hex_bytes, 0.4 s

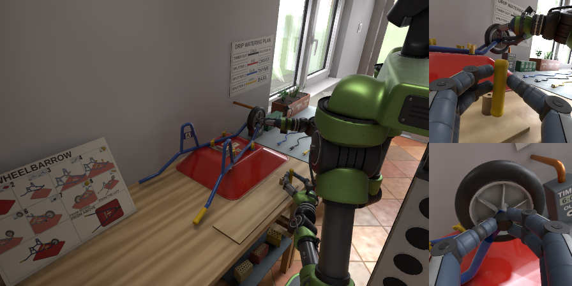R 244 552 1232, -72 20 66, 68 33 65, 10, tips 0 -12 143, 12 15 146, -12 15 147. L 322 655 923, -26 -26 93, 96 0 27, 15, tips 0 16 145, 12 -17 146, -12 -16 146. Base. Camera 730, 0 48 88, 100 -1 0

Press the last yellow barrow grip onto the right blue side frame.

800800800800800800FEF800800800800800800800800800B246AEAF39BF8965F3E74800800800800800800800800800800800800
